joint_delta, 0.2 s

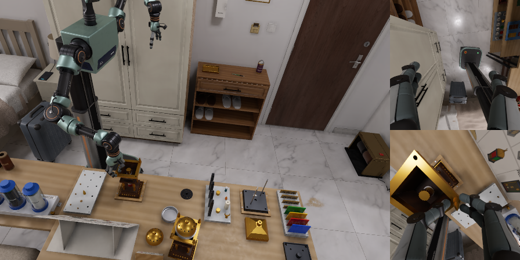R joints 2 52 83 53 -87 112, 417 -546 229, 0 0 -100, -46 -89 0, 16, tips 0 -17 146, 12 16 146, -12 16 147. L joints 14 125 138 -55 75 -51, 314 325 581, 0 0 -100, 0 -100 0, 126, tips 0 75 145, 12 -74 147, -12 -74 147. Torso joints 943. Base. Camera 938 -1327 1377, -12 73 -67, 97 24 9

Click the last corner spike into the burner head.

R495517516517493512501t500500500i500500500m500500500 B500500500
